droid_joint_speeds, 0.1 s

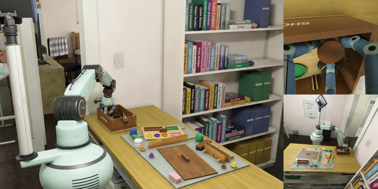R joints 35 66 49 19 49 -18, 623 -383 863, 30 3 -95, 85 -47 25, 42, tips 0 -30 146, 25 14 146, -24 14 146. Torso joints 304. Base. Camera -1311 254 1586, 87 -42 -28, -43 -90 -1

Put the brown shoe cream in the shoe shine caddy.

[0.00, 0.01, -0.02, 0.00, 0.01, 0.00, 0.81, 0.000, 0.000, 0.000, 0.000, 0.000, 0.000, 0.000, 0.000, 0.000, 0.000, 0.000, 0.000, 0.00]
